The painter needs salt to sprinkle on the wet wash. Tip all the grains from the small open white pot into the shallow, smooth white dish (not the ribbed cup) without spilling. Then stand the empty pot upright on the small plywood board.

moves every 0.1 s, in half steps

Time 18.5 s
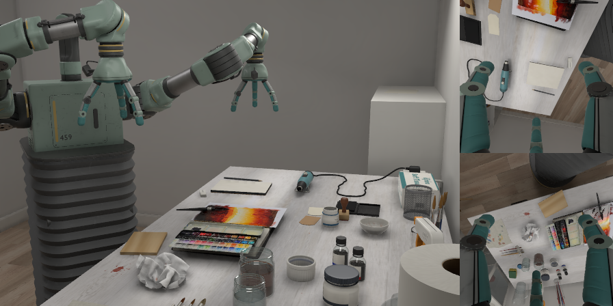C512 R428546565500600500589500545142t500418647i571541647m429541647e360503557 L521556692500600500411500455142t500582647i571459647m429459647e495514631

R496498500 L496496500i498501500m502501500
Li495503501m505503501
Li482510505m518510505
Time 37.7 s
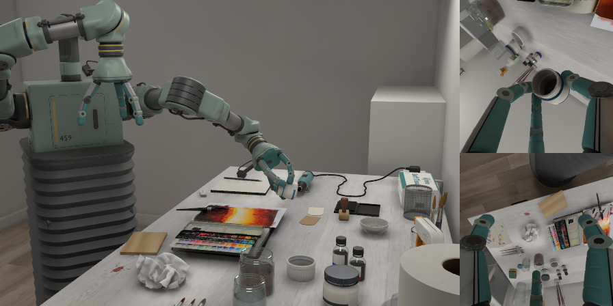C512 R428546565500600500589500545142t500418647i571541647m429541647e360503557 L535599598540550423492586551033t500553647i509496647m490494647e469536600

L352496489476520555500
L354502489482518558500
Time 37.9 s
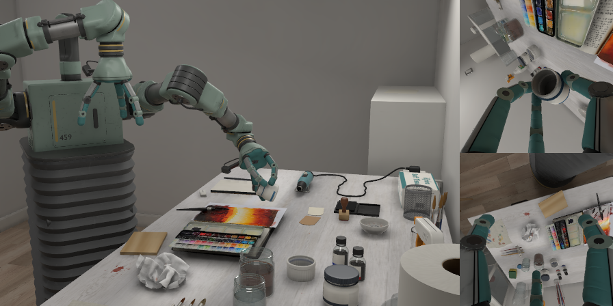C512 R428546565500600500589500545142t500418647i571541647m429541647e360503557 L522599597527549417480587545033t500553647i509496647m490494647e470529602

L354506487486518558500
L356510485490518559500
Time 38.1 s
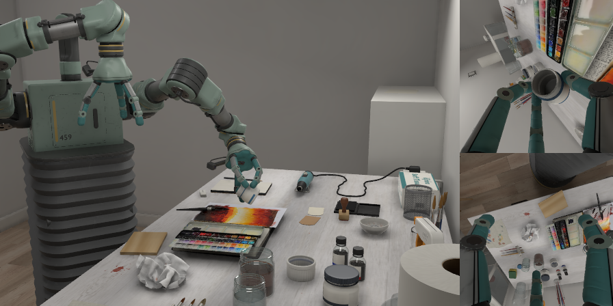C512 R428546565500600500589500545142t500418647i571541647m429541647e360503557 L508600595514550414467584543033t500553647i509496647m490494647e470525603

L356514485494520561500
L357518483501520562500
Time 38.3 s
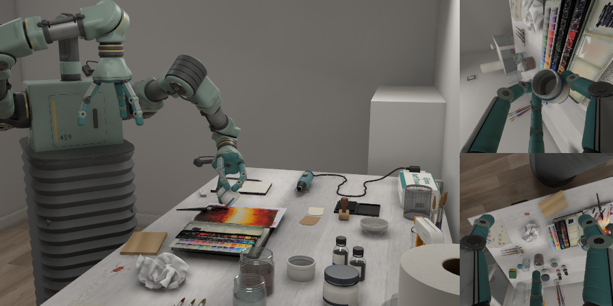C512 R428546565500600500589500545142t500418647i571541647m429541647e360503557 L496601594500549413454577544033t500553647i509496647m490494647e469523603

L359522481506520562500
L363526478512518561500
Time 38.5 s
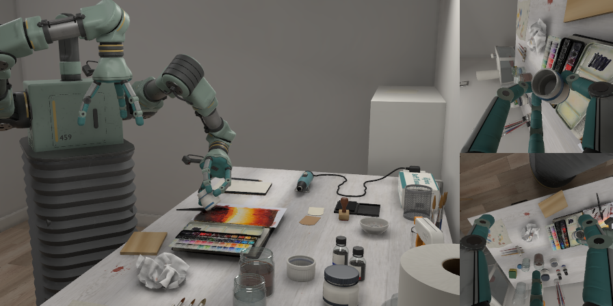C512 R428546565500600500589500545142t500418647i571541647m429541647e360503557 L483603592486550414443567548033t500553647i509496647m490494647e467522602

L367530478516518559500
L371534475522518558500
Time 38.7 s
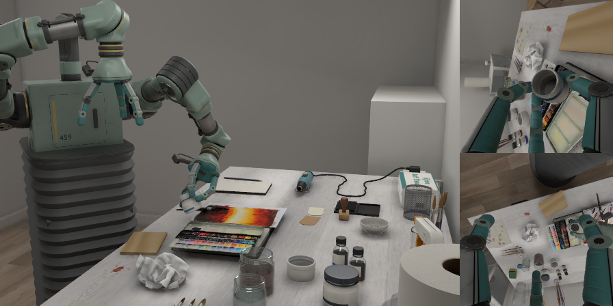C512 R428546565500600500589500545142t500418647i571541647m429541647e360503557 L471606590473550418435553554033t500553647i509496647m490494647e464523600

L377538475526518556500
L385540474530518551500
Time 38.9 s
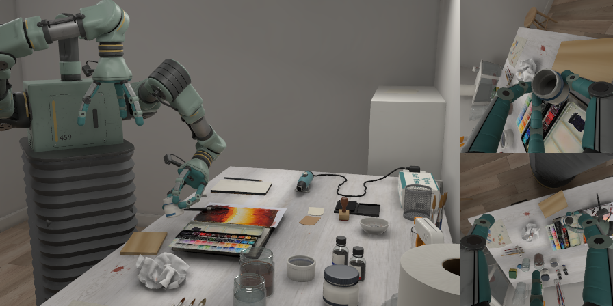C512 R428546565500600500589500545142t500418647i571541647m429541647e360503557 L460610588460551424431537561033t500553647i509496647m490494647e459525597

L391542477531520545500
L405540478526522534500
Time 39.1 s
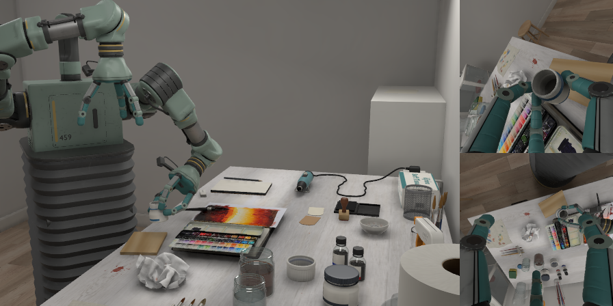C512 R428546565500600500589500545142t500418647i571541647m429541647e360503557 L451613586449552431430522568033t500553647i509496647m490494647e453527594

L420534482520526520500
L448520487511520509500
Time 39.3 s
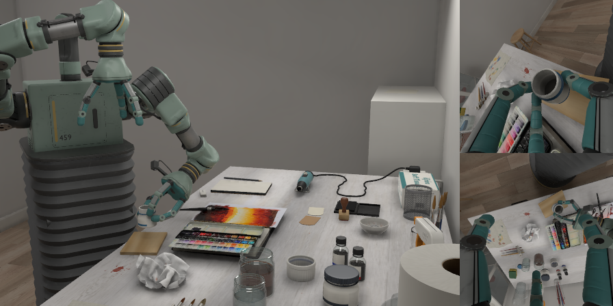C512 R428546565500600500589500545142t500418647i571541647m429541647e360503557 L444617584441552438435514575033t500553647i509496647m490494647e448530592

L473508495504512504500
L492500499
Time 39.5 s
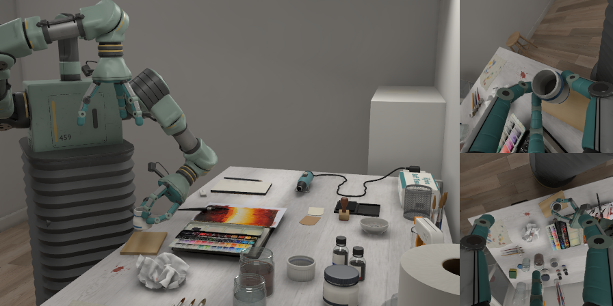C512 R428546565500600500589500545142t500418647i571541647m429541647e360503557 L442617584439552441437513577033t500553647i509496647m490494647e445531591

L498498502
hold
hold
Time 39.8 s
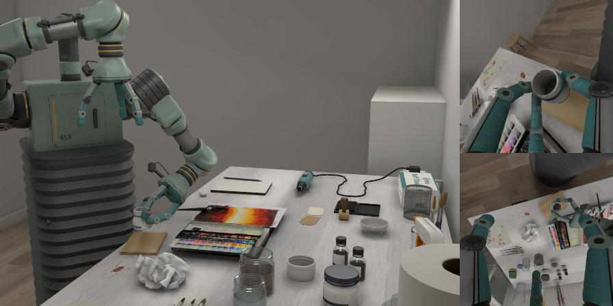C512 R428546565500600500589500545142t500418647i571541647m429541647e360503557 L442617584438552441437513577033t500553647i509496647m490494647e445531591

hold
L500498500
L502500500
hold
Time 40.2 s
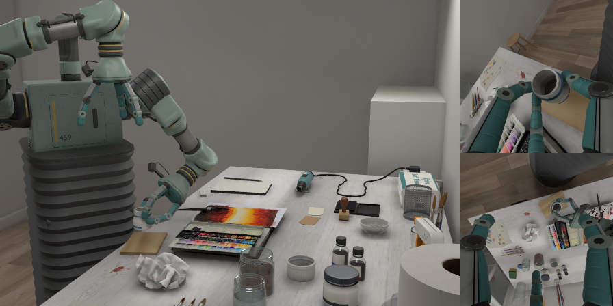C512 R428546565500600500589500545142t500418647i571541647m429541647e360503557 L442618583438552441437513577033t500553647i509496647m490494647e446531591

hold
hold
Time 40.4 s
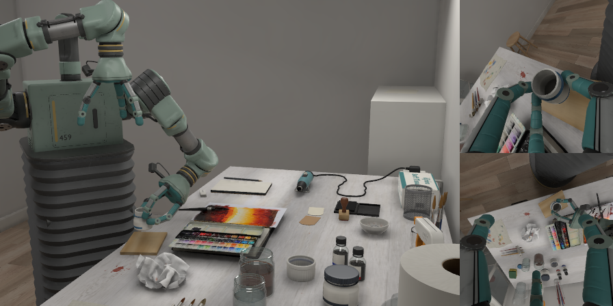C512 R428546565500600500589500545142t500418647i571541647m429541647e360503557 L442618583438552441437513577033t500553647i509496647m490494647e446531591

L500498502
L503508508
L506522515
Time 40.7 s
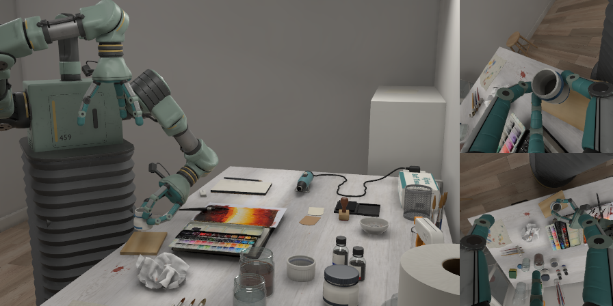C512 R428546565500600500589500545142t500418647i571541647m429541647e360503557 L443618584439552441437513577033t500553647i509496647m490494647e446532591

L506534517
L506538517
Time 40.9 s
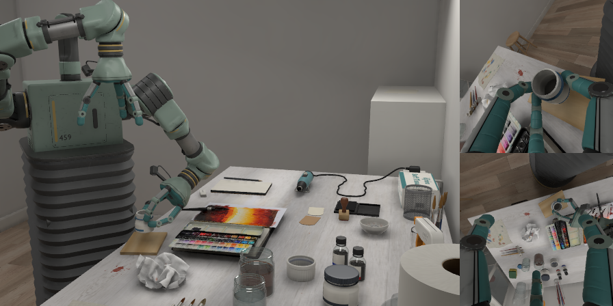C512 R428546565500600500589500545142t500418647i571541647m429541647e360503557 L443621585439552441437513577033t500553647i509496647m490494647e448535591

L503534512
L501530508
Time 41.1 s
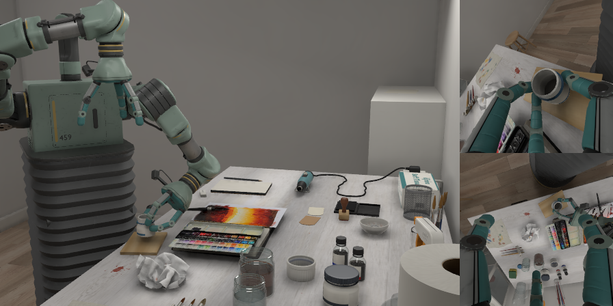C512 R428546565500600500589500545142t500418647i571541647m429541647e360503557 L444624586438552441437513577033t500553647i509496647m490494647e450538591

L498522504
L498516502
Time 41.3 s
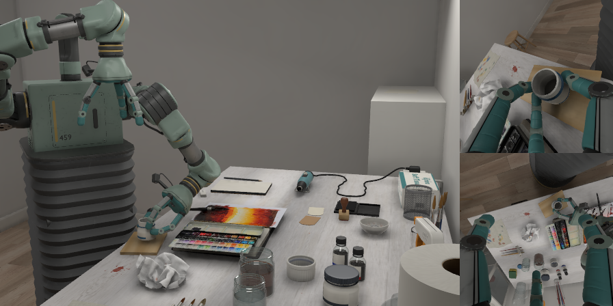C512 R428546565500600500589500545142t500418647i571541647m429541647e360503557 L444627587438552441437513577033t500553647i509496647m490494647e450541591

L498508502
hold
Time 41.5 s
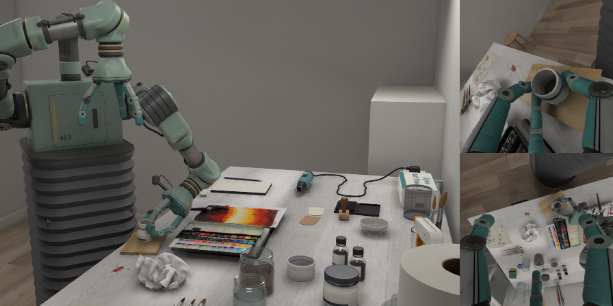C512 R428546565500600500589500545142t500418647i571541647m429541647e360503557 L444628587438552441437513577033t500553647i509496647m490494647e451542591

hold
Lt500511500i499499499m502501499
Lt500512500m503502499
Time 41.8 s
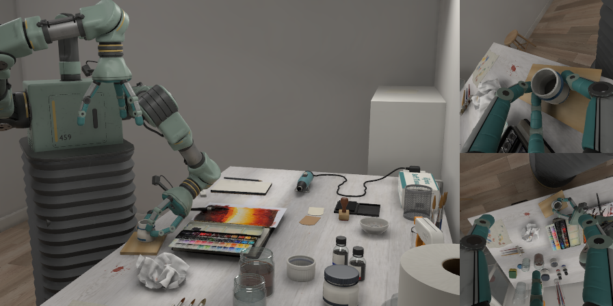C512 R428546565500600500589500545142t500418647i571541647m429541647e360503557 L444628587438552441437513577034t500555647i509496647m491494647e451542591

L498500500t500515499i498498498
Lt500511500i500499500
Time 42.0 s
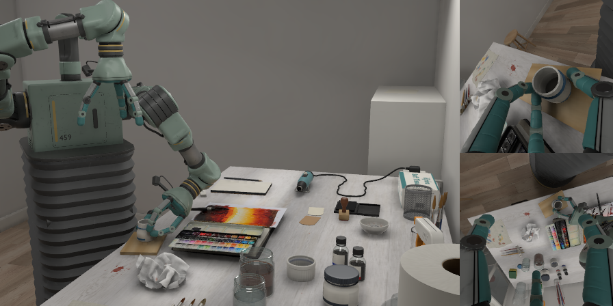C512 R428546565500600500589500545142t500418647i571541647m429541647e360503557 L444628587438552441437513577039t500565647i508495646m492496646e451542591

Li501500500m499500500
Lt500504501i501501501
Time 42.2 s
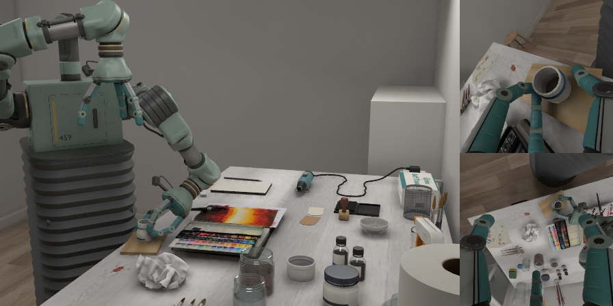C512 R428546565500600500589500545142t500418647i571541647m429541647e360503557 L444628586438552441437513577043t500571647i508494646m493496646e450542591

Lt500505500m499499500
Lt500506500
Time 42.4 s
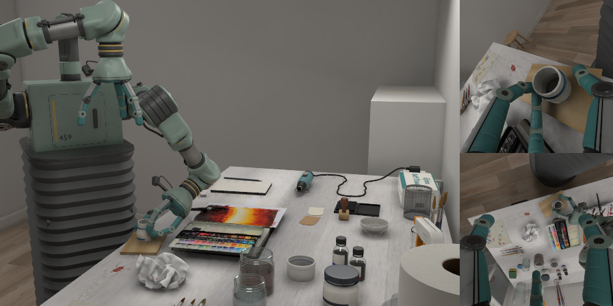C512 R428546565500600500589500545142t500418647i571541647m429541647e360503557 L444628586438552441437513577046t500573647i509495647m492496646e450542591

Lt500506499
Lt500505499
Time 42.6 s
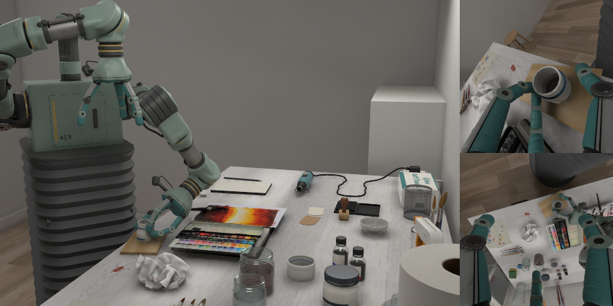C512 R428546565500600500589500545142t500418647i571541647m429541647e360503557 L444628586439552441437513577049t500578646i509495647m492495646e450542591

hold
hold
L511484507
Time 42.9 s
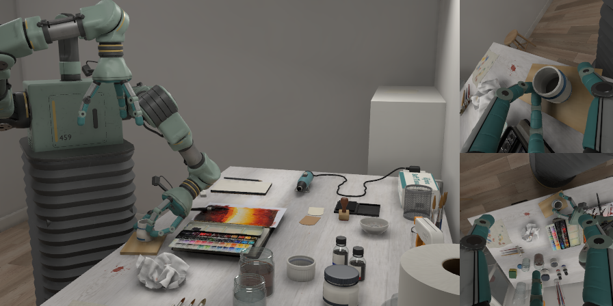C512 R428546565500600500589500545142t500418647i571541647m429541647e360503557 L444628586439552441437513577051t500580646i509495647m492495646e450542591

L526468513
L541446524
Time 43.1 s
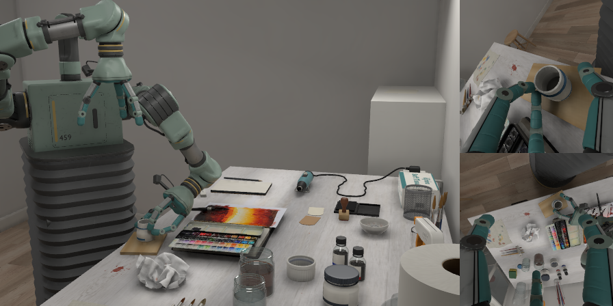C512 R428546565500600500589500545142t500418647i571541647m429541647e360503557 L446626587439552441437513577051t500580646i509495647m492495646e452540591

L548430531
L548414537
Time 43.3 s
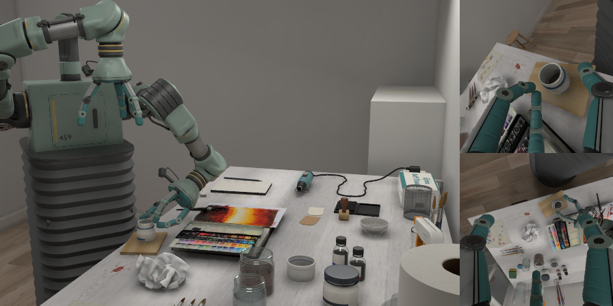C512 R428546565500600500589500545142t500418647i571541647m429541647e360503557 L450621590439552441437513577051t500580646i509495647m492495646e454536593

L546408539
L540410536
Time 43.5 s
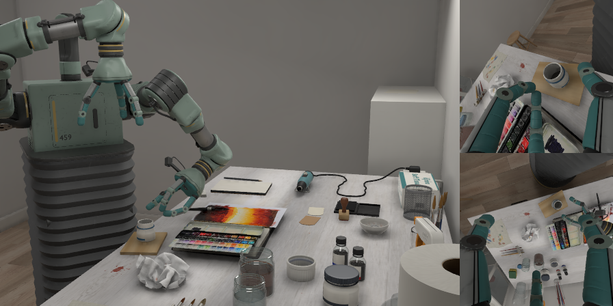C512 R428546565500600500589500545142t500418647i571541647m429541647e360503557 L454613593439552441437513577051t500580646i509495647m492495646e457530595

L531420529
L518446518
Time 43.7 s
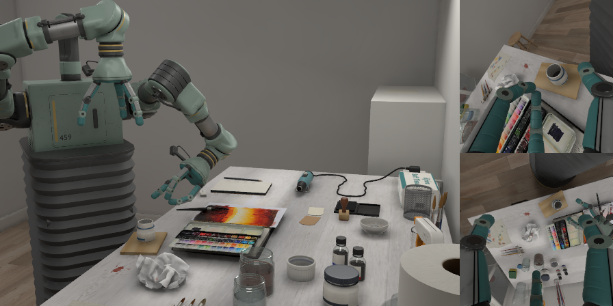C512 R428546565500600500589500545142t500418647i571541647m429541647e360503557 L457606596439552441437513576051t500580646i509495647m492495646e459524597

hold
hold
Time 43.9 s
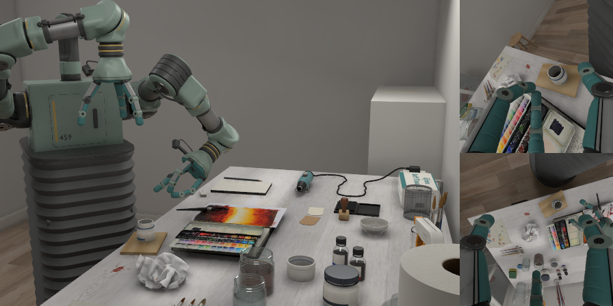C512 R428546565500600500589500545142t500418647i571541647m429541647e360503557 L458603597439552441437513577051t500580646i509495647m492495646e459522598

hold
hold
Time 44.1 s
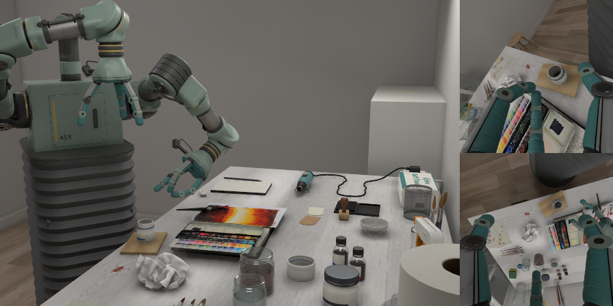C512 R428546565500600500589500545142t500418647i571541647m429541647e360503557 L459603597439552441437513577051t500580646i509495647m492495646e459522598

hold
hold
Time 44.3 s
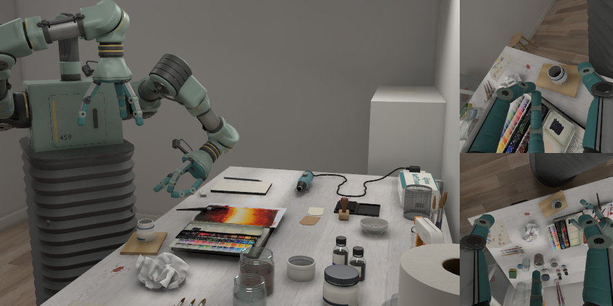C512 R428546565500600500589500545142t500418647i571541647m429541647e360503557 L459603597438552441437513577051t500580646i509495647m492495646e459522598

hold
hold
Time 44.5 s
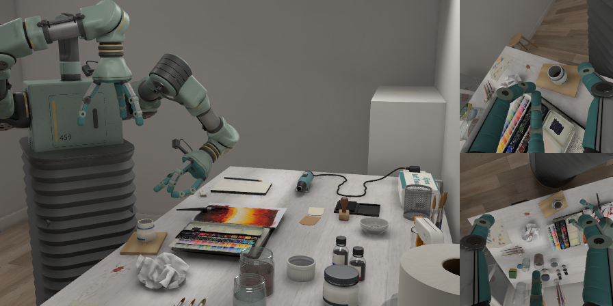C512 R428546565500600500589500545142t500418647i571541647m429541647e360503557 L458603597438552441437513577051t500580646i509495647m492495646e459522598

hold
hold
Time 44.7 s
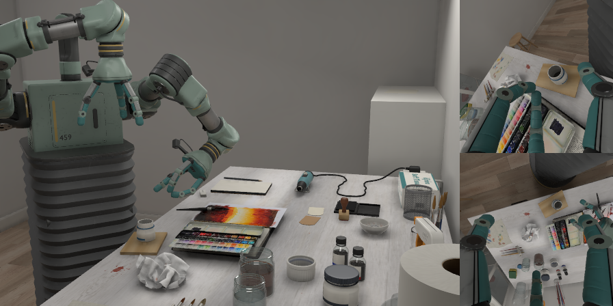C512 R428546565500600500589500545142t500418647i571541647m429541647e360503557 L458603597438552441437513577051t500580646i509495647m492495646e459522598

done
